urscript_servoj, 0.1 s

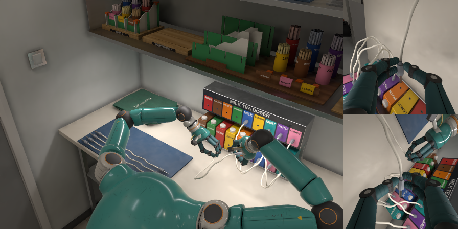R joints 139 102 -73 133 115 -66 20, 421 -162 234, 42 46 -78, 53 57 62, 8, tips 0 -13 144, 12 11 145, -12 13 146. L joints 105 58 -54 111 102 -62 -9, 482 -39 132, 6 -69 -72, -7 72 -69, 8, tips 0 13 144, 12 -11 145, -12 -14 147. Torso joints 367. Base. Camera -528 -459 1060, 70 45 -55, 54 -84 0
servoj([2.4318, 1.7771, -1.2713, 2.3164, 2.0039, -1.1502, 0.3566]) # right
rq_move(239) # right
set_thumb([0.000, -0.013, 0.144]) # right
set_index([0.012, 0.011, 0.145]) # right
set_middle([-0.012, 0.013, 0.146]) # right
servoj([1.8354, 1.0158, -0.9338, 1.9289, 1.7808, -1.0751, -0.1488]) # left
rq_move(238) # left
set_thumb([0.000, 0.013, 0.144]) # left
set_index([0.012, -0.011, 0.145]) # left
set_middle([-0.012, -0.014, 0.147]) # left
set_torso([0.367])
set_base([0.000, 0.000, 0.0000])

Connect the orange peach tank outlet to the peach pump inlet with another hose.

servoj([2.3602, 1.8244, -1.2894, 2.1897, 2.0864, -1.0911, 0.0170]) # right
rq_move(255) # right
set_thumb([0.000, 0.001, 0.138]) # right
set_index([0.012, 0.002, 0.141]) # right
set_middle([-0.012, 0.000, 0.141]) # right
servoj([1.7733, 0.9718, -0.9615, 1.8163, 1.8089, -1.0314, -0.3665]) # left
rq_move(255) # left
set_thumb([0.000, 0.003, 0.140]) # left
set_index([0.012, -0.004, 0.142]) # left
set_middle([-0.012, -0.003, 0.142]) # left
set_base([0.000, 0.000, 0.0004])
